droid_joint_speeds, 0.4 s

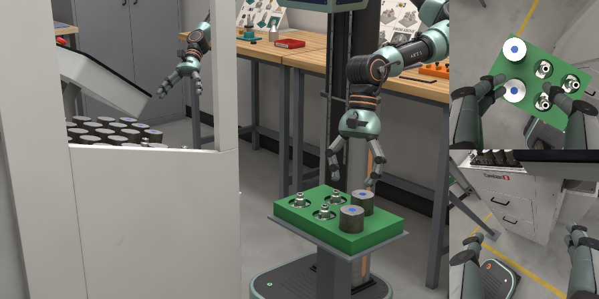R joints -48 64 112 135 -10 3, 371 -326 93, 65 50 -57, 53 -84 -12, 126, tips 0 -75 146, 12 74 147, -12 74 147. L joints -10 60 93 46 -64 123, 458 570 99, 32 18 -93, 45 -89 -2, 57, tips 0 38 145, 12 -36 147, -12 -37 147. Torso joints 893. Base. Camera 1365 1428 620, -52 -78 -35, -83 56 -3

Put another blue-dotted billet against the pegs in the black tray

[0.00, 0.00, 0.00, 0.00, 0.00, 0.00, 0.00, 0.000, 0.000, 0.000, 0.000, 0.000, 0.000, 0.000, 0.000, 0.000, -0.37, 0.30, 0.13, 0.03, 0.31, 0.55, 0.54, 0.000, 0.000, 0.000, 0.000, 0.000, 0.000, 0.000, 0.000, 0.000, 0.000, 0.000, 0.000, 0.000]
